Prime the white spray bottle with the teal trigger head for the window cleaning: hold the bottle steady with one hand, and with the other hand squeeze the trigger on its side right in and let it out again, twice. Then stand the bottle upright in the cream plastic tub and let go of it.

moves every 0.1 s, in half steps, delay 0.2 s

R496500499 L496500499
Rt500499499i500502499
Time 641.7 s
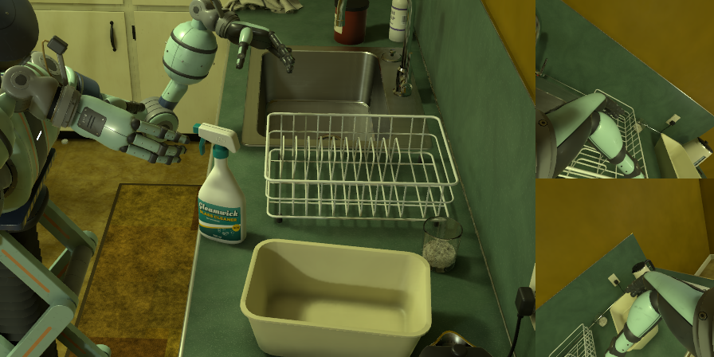C534 R457661530564544562565511425096t515488623i521606624m504606625r487607622e360673462 L499700666520538410403495477096t515512623i521394624m504394625r487393622e427753698

Rt500492497i500509496m500505498r500503499
Rt498485492i500517491m500513492r500510495
Rt499480487i500522484m500519487r500514491
Rt500483487i500518487m500518486r500520485
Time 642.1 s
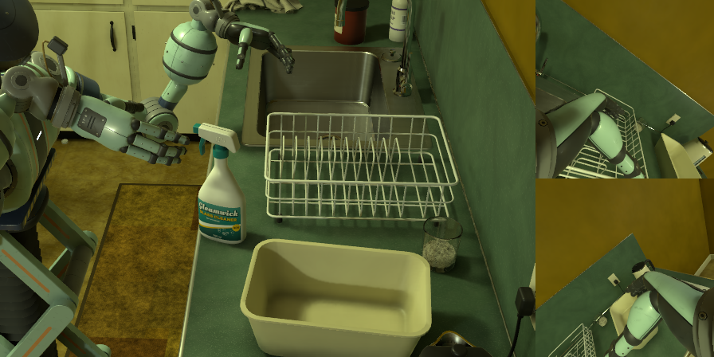C534 R457661530564544563565512425096t515484622i521608623m504609624r487608621e360674462 L499700666520538410403495477096t515512623i521394624m504394625r487393622e427754698

Rt500490491i500511489r500514488
Rt501496495i500505495m500506495r500510492
hold
Ri500500499
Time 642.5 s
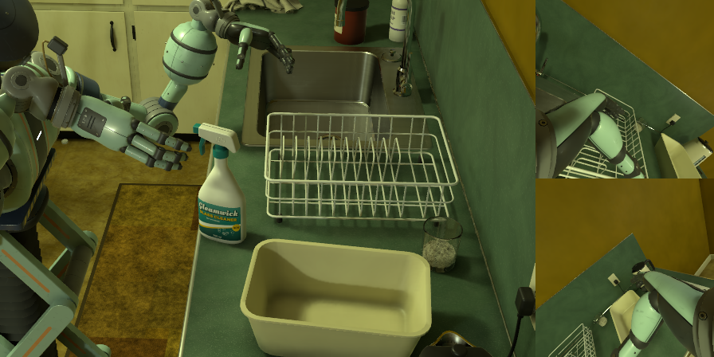C534 R457661530564544563565512425096t514465608i521629608m504629610r487628607e360674462 L499700666520538410403495477096t515512623i521394624m504394625r487393622e427754698

hold
R496500495
R498502488502502499500
R498504480e506500500
R498508473502502499500e503508497
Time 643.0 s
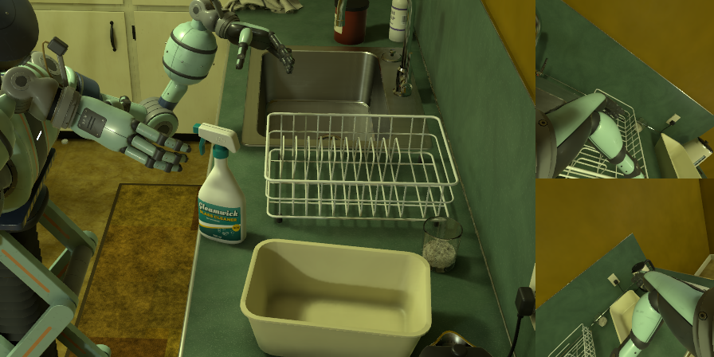C534 R457661530565544562565512425096t515464606i521630607m504630609r487631605e360674462 L499700666520538410403495477096t515512623i521394624m504394625r487393622e427754698

R501512468504504501500e503512495
R502518466e506518494
R503522463504502501500e504524492
R505528463505502503500e508528491
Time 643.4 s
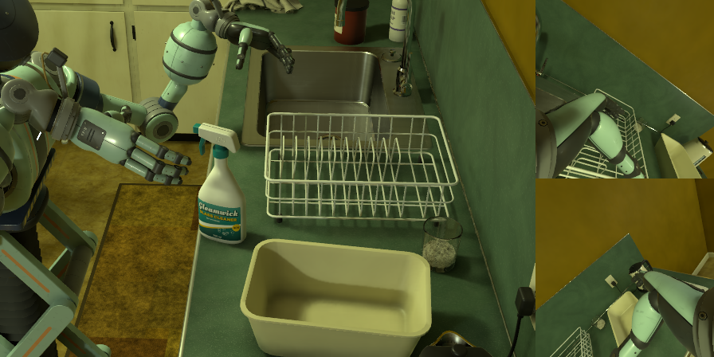C534 R458663524566542562563514424096t515464606i521630607m504630609r487631605e360679460 L499700666520538410403495477096t515512623i521394624m504394625r487393622e427754698

R506532465505502503500e514534491
R507538468505500503500e523542493
R510544478506498505500e531550492 L498498501
R513546488504494505500e539554496
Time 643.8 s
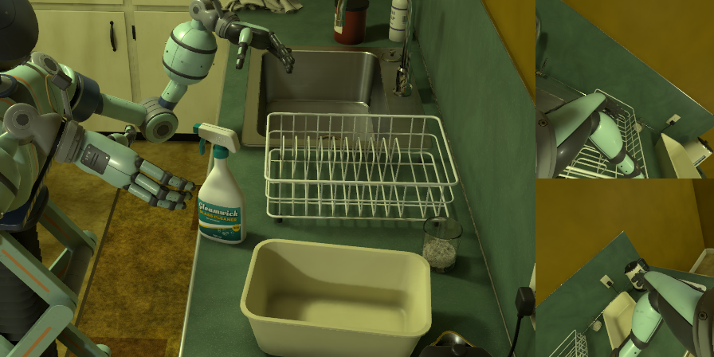C534 R460670517565541563563517424096t515464606i521630607m504630609r487631605e362691457 L499700666520538410403495477096t515512623i521394624m504394625r487393622e427753698

R516550497502492506500e551560501 Le506498494
R517524514499490498500
R522562524499486509500e481468500
R519562526495484506500e508498500 L492496502
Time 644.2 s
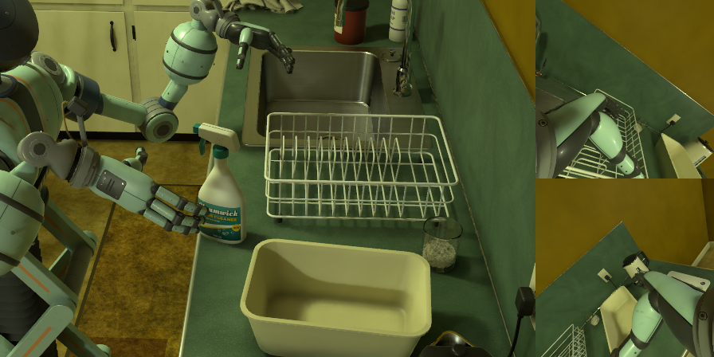C534 R466679517560541568566521428096t515464606i521630607m504630609r487631605e374708456 L500700666520538410403495477096t515512623i521394624m504394625r487393622e427753698

R519544540494482500500e580556508 Le503496495
R523534554494480500500e614568516
R525536566490478501500e612556521
R520530571487478500500e600536525
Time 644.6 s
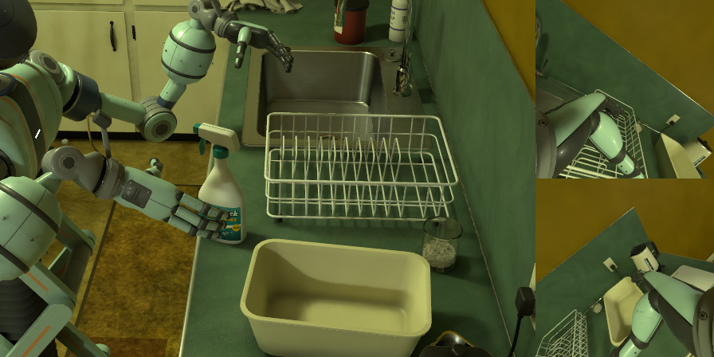C534 R471688525551546573574520436096t515464606i521630607m504630609r487631605e374704456 L499700666520538410403495477096t515512623i521394624m504394625r487393622e426753698

R513522574485478498500e596520531
R506518573483480499500e589510531
R505520570483480499500e582502533
R506518565482480497500e571494532
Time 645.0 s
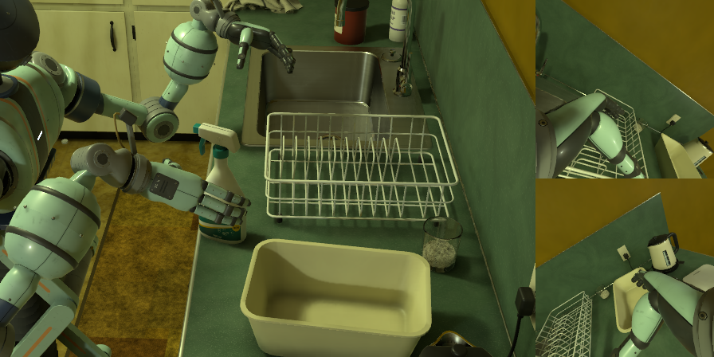C534 R475695541538554575584514447096t515464606i521630607m504630609r487631605e391710460 L499700666520538410403495477096t515512623i521394624m504394625r487393622e427753698

R504516560482482497500e565494532
R498512555484486497500e558492530
R496510547486488496500e549488529
R494508540487488498500e541490523
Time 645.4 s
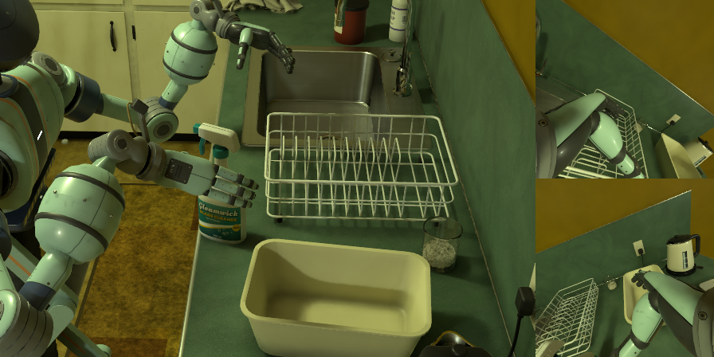C534 R477699555529564572590507458096t515464606i521630607m504630609r487631605e404709465 L500700666520538410403495477096t515512623i521394624m504394625r487393622e427753698

R495504531489490497500e536494522
R496504522491494499500e531500518
R497504516496496499500e523502514
R498500507497498499500e514504512
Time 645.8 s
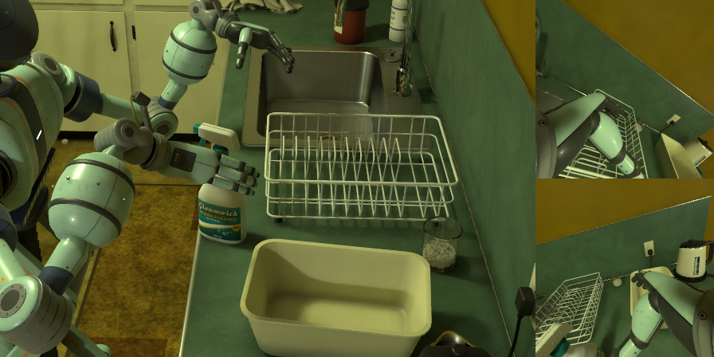C534 R476702562525570567593501464096t515464606i521630607m504630609r487631605e411705469 L499700666520538410403495477096t515512623i521394624m504394625r487393622e427753698

Re511504509
hold
R496496499
hold
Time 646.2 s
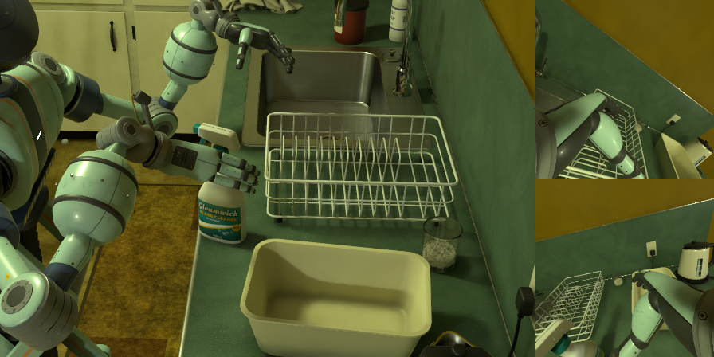C534 R476702564525571566594500466096t515464606i521630607m504630609r487631605e413704470 L499700666520538410403495477096t515512623i521394624m504394625r487393622e427754698

hold
hold
R494496502
hold
R494496502
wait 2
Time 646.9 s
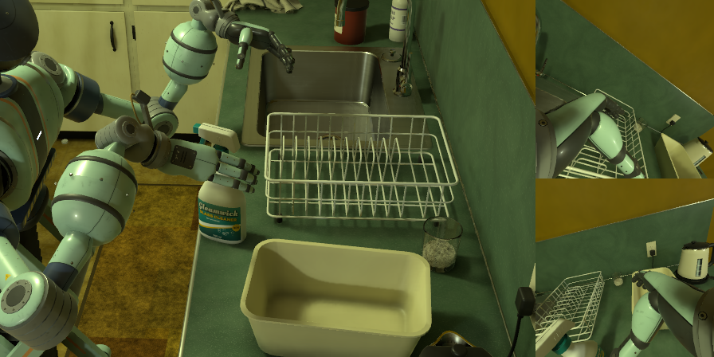C534 R476702564525571566594500465096t515464606i521630607m504630609r487631605e413704470 L499700666520538410403495477096t515512623i521394624m504394625r487393622e427753698

R498508507i500499501m500499501r500498501 L491496484505504494500
R499520517t500504504i500496504m500496504r500495504 L485496467508510491500
R500536527t500504505i500492507m500495505r500494505 L477494448512516486500
R502546533500502500500t500504504i500495504m500495504r500495504 L473492435517522480500
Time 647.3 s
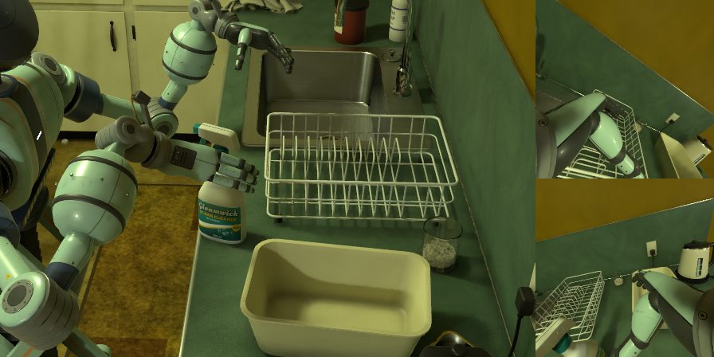C534 R476703565525571566594500465096t515464606i521629607m504630609r487630605e413704470 L498700664519540410402498479096t515512623i521394624m504394625r487393622e427754697

R501550537t500503503i500495504m500494504r500495504 L469492428519524479500
R499550538t500503502i500496503m500495503r500496503 L468494426519524479500
R496548539t500503502 L468494426519524479500
R494548540500502500500t500503502 L469492428517524480500e521496468
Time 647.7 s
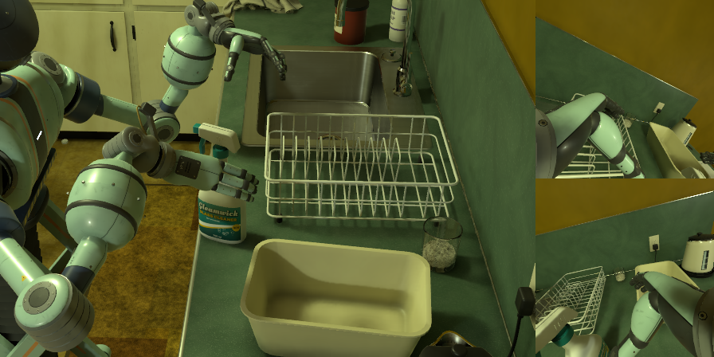C534 R477713572525571566594500465096t515469612i521622613m504623615r487623611e418709474 L493699650511549413401513495096t515512623i521394624m504394625r487393622e428754695

R490548541m500501500 L469490428517524480500e523494466
R485546540500502500500t500505503i500496502m500498501 L469492428519524479500e523492467
R484546541t500500499i501500500m500500501 L468492426518524478500e522490470
R483544539t500503501i500499501m500499501 L469494428517522480500
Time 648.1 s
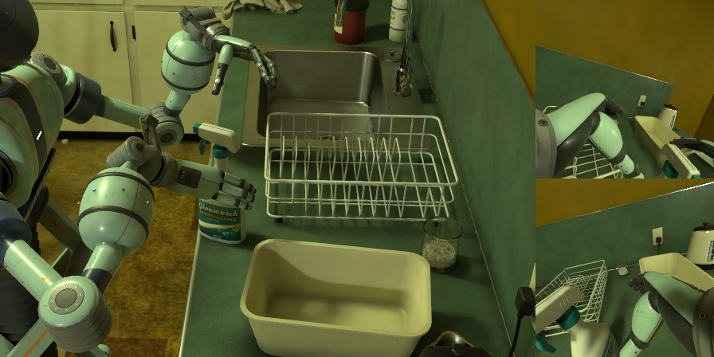C534 R476724580526571566593500464096t515473614i521620615m504621616r488621612e424715479 L487699635504559419405527515096t515512623i521394624m504394625r487393622e432753690

R485534532t500499499i500502499 L473494441514518483500
R489526524500502500500 L481494460509514489500
R492514513 L487496479505508494500
Rt500499500 L494496494501502497500
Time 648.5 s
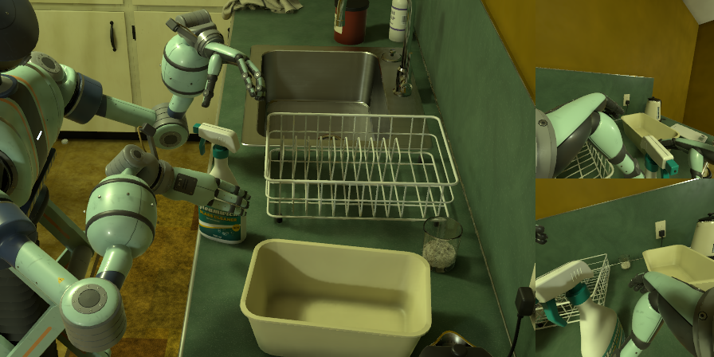C534 R474733588526571566593500463096t515475615i521619616m504620617r488621612e429721486 L481698621501568427413537533096t515512623i521394624m504394625r487393622e436750685

R496498501
hold
hold
hold
L496498501
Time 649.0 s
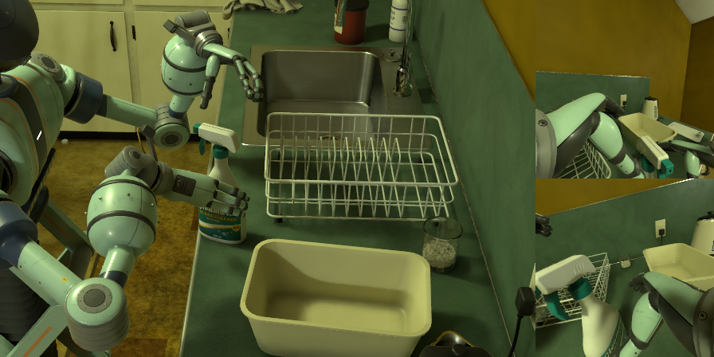C534 R474734589527571565593500462096t515473615i521620615m504620617r488621612e430722488 L481698619501569428414538535096t515512623i521394624m504394625r487393622e437749684

L494496500
L494496500
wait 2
R495510510503498501500
R494524521
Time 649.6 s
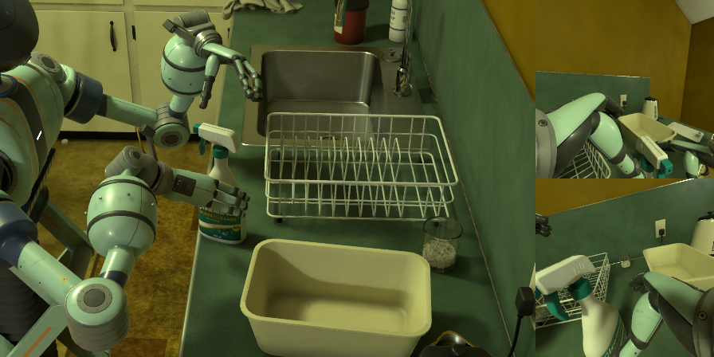C534 R474734589527571565593500462096t515473615i521620615m504620617r488621612e430722488 L480698619501569427414538535096t515512623i521394624m504394625r487393622e437749684

R500538534500498500500
R504544541
R508540537
R506530532
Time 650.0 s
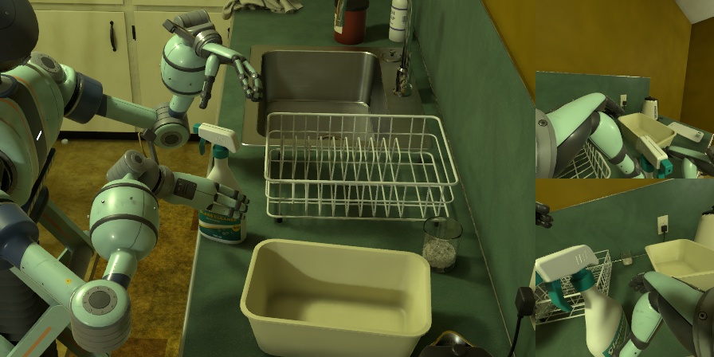C534 R474739593526570566593501464096t515473615i521620615m504620617r488621612e432726490 L480698619501569428414538535096t515512623i521394624m504394625r487393622e437749684

R506524525
R504520520
R504520520
R502518518
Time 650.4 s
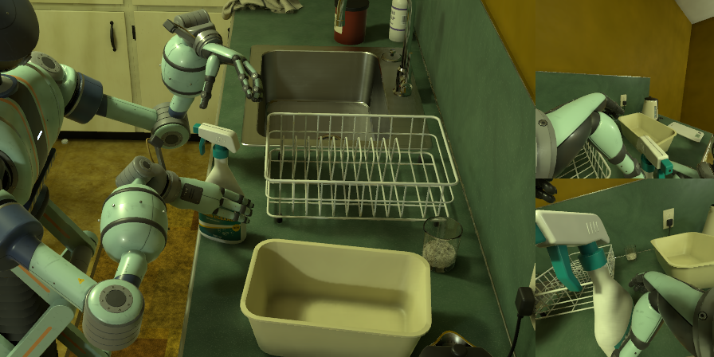C534 R476746600525570566593500464096t515473615i521620615m504620617r488621612e434731497 L480698619501569428414538535096t515512623i521394624m504394625r487393622e437749684

R502510512
hold
R496498501
hold
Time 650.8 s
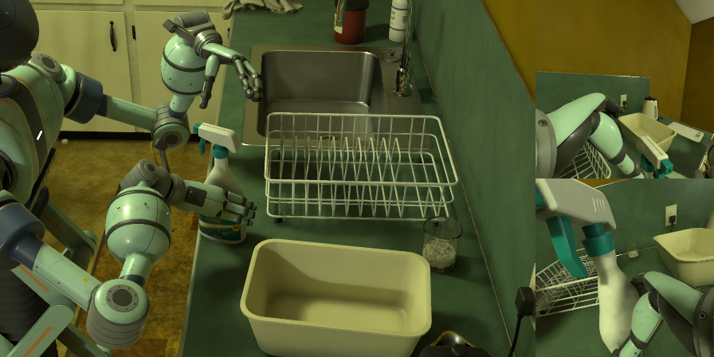C534 R477750603526570566593500464096t515473615i521620615m504620617r488621612e435734500 L480698619501569427414538535096t515512623i521394624m504394625r487393622e437749684

Rt500502501i500499501m500498501r500499501 L496500499
Rt500505503i500495503m500494503r500495504 L494506495
Rt500509506i500492506m500491506r500492506 L491514490
Rt500511507i500490507m500489507r500489507 L487522485500498500500
Ri500489506m500489505r500489506 L485530480
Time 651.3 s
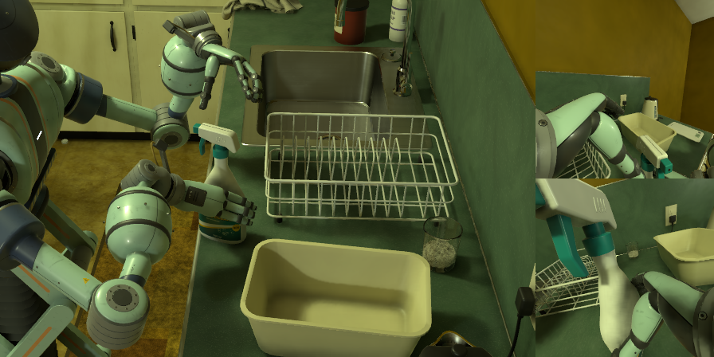C534 R477750603526570566593500464096t515475616i521618616m504618618r488620614e435734500 L480698619501569427414538535096t515512623i521394624m504394625r487393622e437750684

Rt500506503i500491504m500489503r500489503 L486534477500498500500
Ri500496501m500489501r500489501 L488534474500498500500
Rm500494500r500489500 L488530476
Rt501519505i500490503m500497500r500498500 L491526478
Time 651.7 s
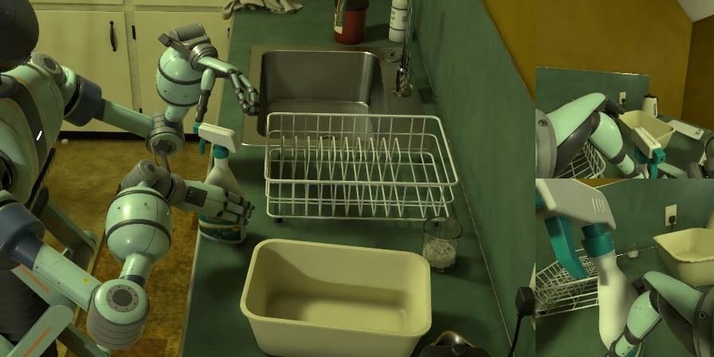C534 R477750603526570566593500464096t515483621i521611622m504605625r488606621e435733500 L478705615502569428414537534096t515512623i521394624m504394625r487393622e433755682

Rt501536506i499481505m500491501 L494520481
Rt502550503i499474506m500485501 L496516482
Rt501545502i499474505m500484501r500498501 L496516482
Rt501546502i500471506m500480500r500493501 L497516484
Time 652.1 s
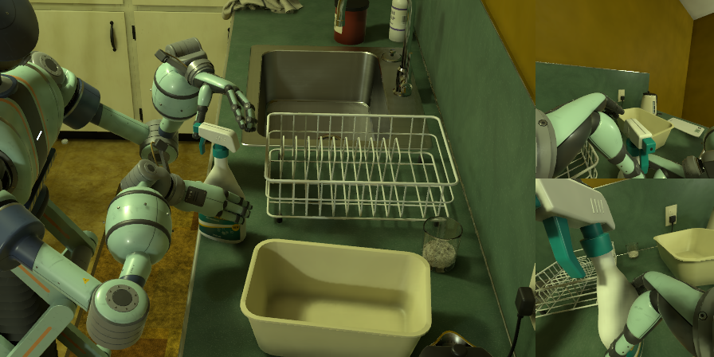C534 R477750603526570566593500464096t515489623i521607623m504603625r488600621e435733500 L477711610502569428413538533096t515512623i521394624m504394625r487393622e430760680

L497516484
L497514484e494514481
L497508490
Rt502539497i499472502r500496500
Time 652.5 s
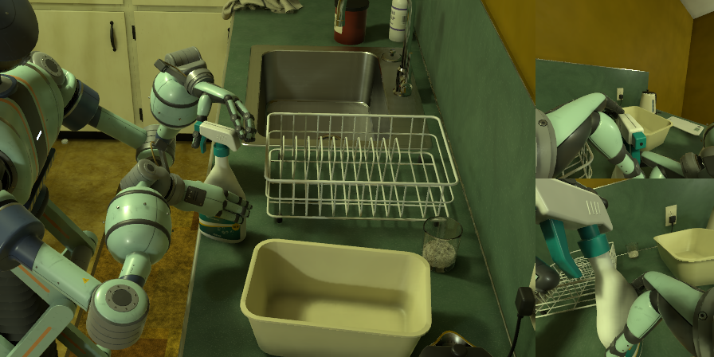C534 R477750603526570566593500464096t515491624i521606624m504603625r487596622e435733500 L477715606502569428413538533096t515512623i521394624m504394625r487393622e429763678

Rt505530487i500472492m500482498
Rt504524488m500477497
Rt504514493i500485495m500485498 Lr501503501
Rt501497500i500503500
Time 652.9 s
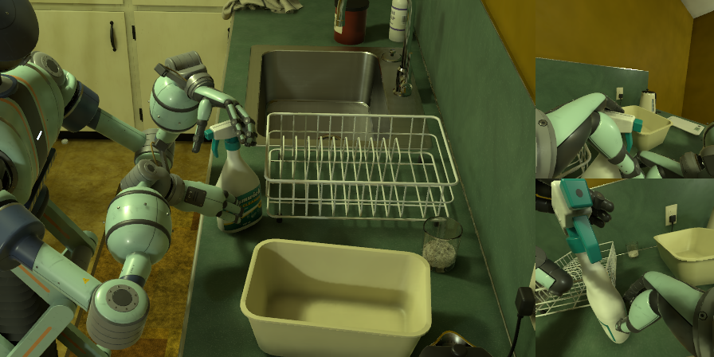C534 R477750603525571566593501464031t513531625i520575628m504580625r488591622e435734500 L477716605502569428413538533096t515512623i521394624m504394625r487391621e428764677

Rt500481507i500520505m500511503r500502500
Rt499463509i501536504m500523504r500508500 Lr500502501
Rt497450505i501536500m500529503r500513500
Rt500461501m500528500r500514499
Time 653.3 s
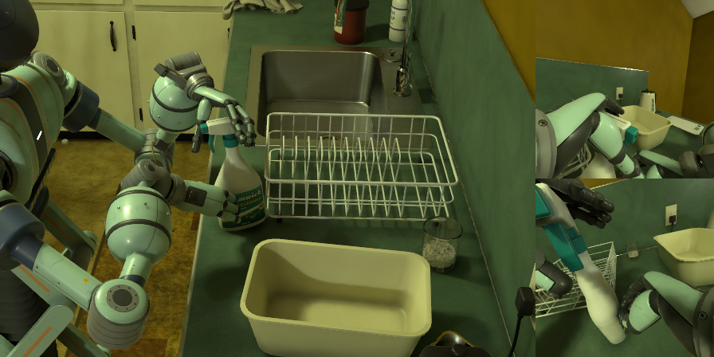C534 R477750603526570566593500464009t516543619i520567625m504567624r488590622e435734500 L477716605502569428413537533096t515512623i521394624m504394625r488393622e428764677

Rt501477498i500512497m500519499r500508499
Rt501488497m500512498r500504499
Lr499500500
hold
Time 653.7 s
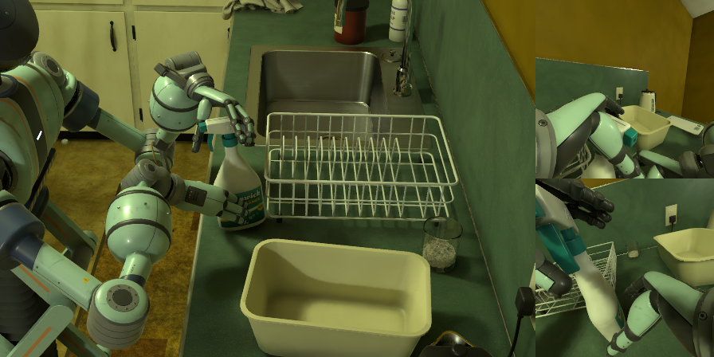C534 R477750603526570566593500464091t515494625i521599626m504601626r488605622e436734500 L477716605502569428414538533096t515512623i521394624m504394625r488394622e428764677

hold
hold
Lr501500500
hold
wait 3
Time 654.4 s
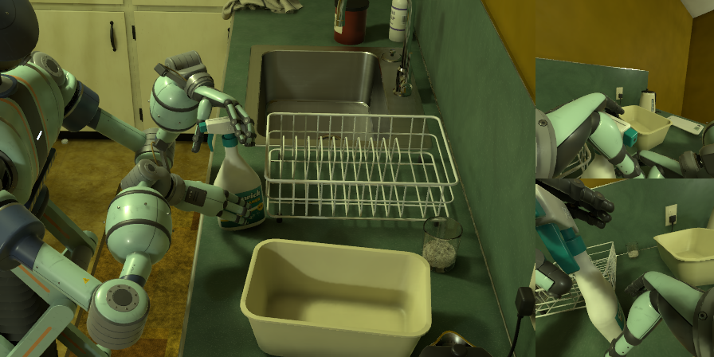C534 R477750603526570566593500464096t515488623i521604625m504606625r488606621e435734500 L477716605502569428414537534096t515512623i521394624m504394625r488393622e428764677

Lr499500500
hold
hold
hold
hold
hold
Lr500501500
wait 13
Lr501500501
hold
hold
hold
Lr499502500
hold
hold
hold
hold
hold
hold
hold
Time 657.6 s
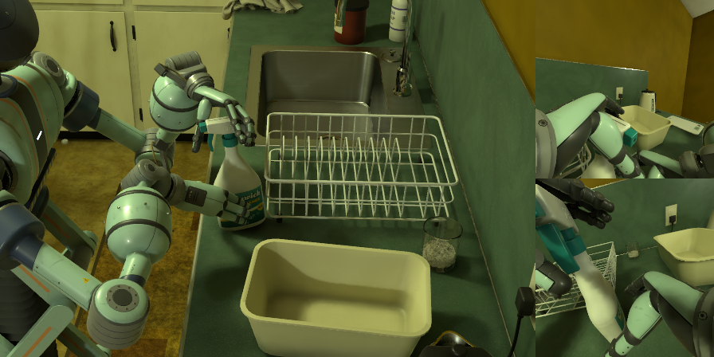C534 R477750603526570566593500464096t515488623i521604625m504606625r488606621e435734500 L477716605502569428414537534096t515512623i521394624m504394625r487394621e428764677

hold
hold
Lr500500499
hold
hold
Lr500499501
hold
Lr500500501
hold
hold
Lr500501500
Lr500502500
hold
hold
hold
hold
hold
hold
Lr500500501
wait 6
Lr500501500
hold
Lr500500499
hold
hold
hold
hold
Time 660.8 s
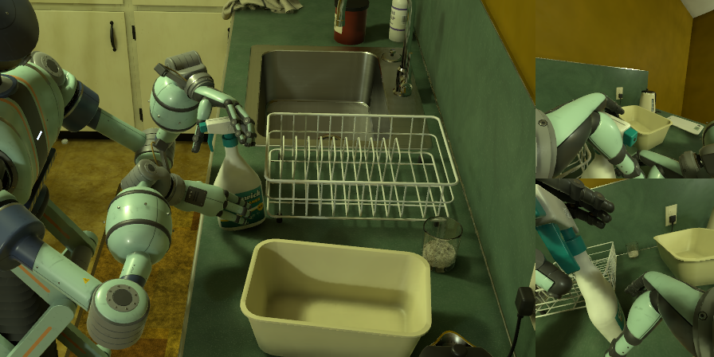C534 R477750603526570566593500464096t515488623i521604625m504606625r488606621e435734500 L477716605502569428414537534096t515512623i521394624m504394625r487393621e428764677

hold
hold
Lr500501501
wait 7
Lr501501500
hold
hold
hold
L499486509r499500500
L502474518
R497498505500506500500 L503458530498498501500
R498498507500514500500 L506450538500496500500
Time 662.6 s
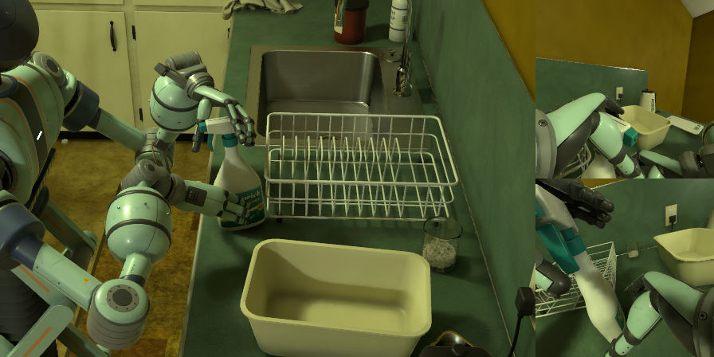C534 R477750603526570566593500464096t515488623i521604625m504606625r488606621e435734500 L477715606502569428413537534096t515512623i521394624m504394625r488394622e429763677

R498500513501524497500 L505444542500490500500
R499500517501530497500e524508555 L505444542500482500500
R497498518502534499500e529494560 L504446539500474500500
R499496517501534497500e530482562 L505450534500472500500
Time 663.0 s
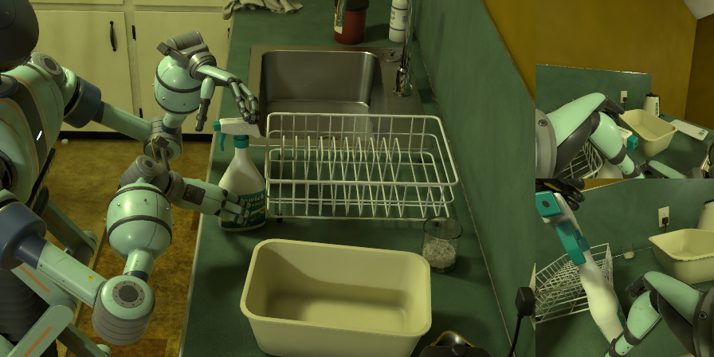C534 R478750604532570564589500455096t515488623i521604625m504606625r488606621e438735505 L479706613504569428412537530096t515512623i521394624m504394625r487393621e433756681

R499498517501534497500e528478562 L503452530499470498500
R500500519501534497500e526476563 L501454531499470498500
R502502520502534499500e522478562 L501456531500470500500
R504504520502530499500e516480558 L503456529500470500500
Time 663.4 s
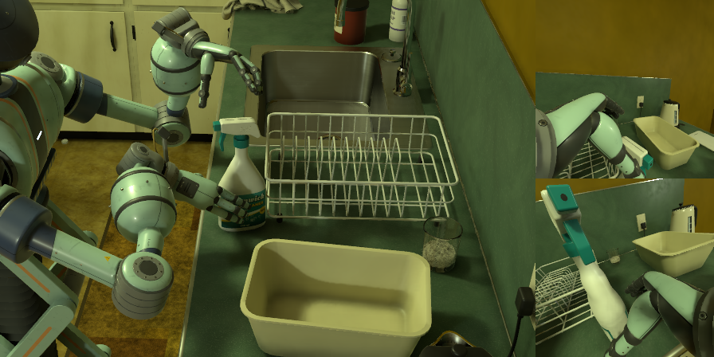C534 R479750608548568555575500434096t515488623i521604625m504606625r488606621e444732519 L481695621519569430408537512096t515512623i521394624m504394625r487393621e438747684

R508508518499520498500e510484539 L501462523500476500500
R511514515499510498500e506490519 L499472517500482500500e505476515
R512516511e504490505 L498484507500490500500e498488515
R509514510e503490497
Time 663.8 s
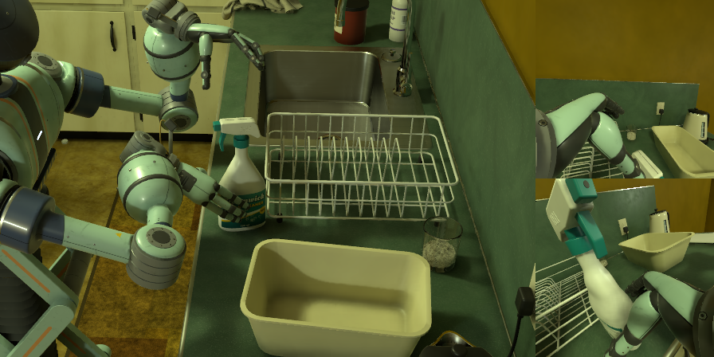C534 R481751611560567544560500420096t515488623i521604625m504606625r488606621e448728532 L483686628533569436408537492096t515512623i521394624m504394625r487393621e442738686

R504506507
R501502502
hold
hold
